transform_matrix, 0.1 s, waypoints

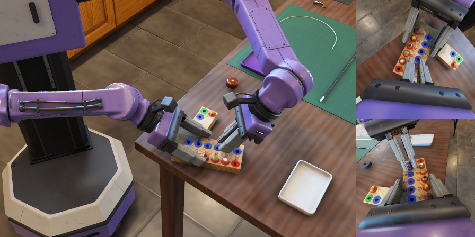R 496 352 829, 46 73 -49, 85 -53 0, 69. L 515 403 843, -14 -48 -86, -96 28 0, 13. Camera 1019 105 1564, -63 23 -74, 33 94 1
right matrix: 0.262 0.846 0.465 0.496 0.419 -0.533 0.735 0.352 0.870 0.002 -0.494 0.829; gripper: 0.069
left matrix: -0.242 -0.961 -0.136 0.515 -0.830 0.278 -0.484 0.403 0.502 -0.004 -0.865 0.843; gripper: 0.013

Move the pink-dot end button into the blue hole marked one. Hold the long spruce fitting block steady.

right matrix: 0.266 0.846 0.462 0.496 0.426 -0.533 0.731 0.352 0.865 0.002 -0.503 0.826; gripper: 0.059
left matrix: -0.242 -0.961 -0.137 0.515 -0.831 0.278 -0.482 0.403 0.501 -0.003 -0.865 0.833; gripper: 0.000
